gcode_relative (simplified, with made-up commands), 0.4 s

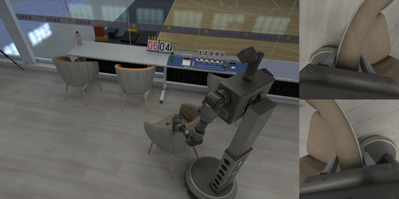R 407 -96 779, 15 1 -99, -74 -66 -12, 63. L 401 272 779, 17 0 -99, 76 -64 13, 63. Base. Camera -492 1099 2269, 63 -39 -67, -53 -85 0

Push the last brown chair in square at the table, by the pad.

T1 G91 G1 X0.0 Y0.0 Z0.0 A0.0 B0.0 C0.0 S29.9
T2 G91 G1 X-0.1 Y0.3 Z1.1 A0.0 B0.0 C0.0 S29.6
M100 (base) 88.5 2.0 2.7
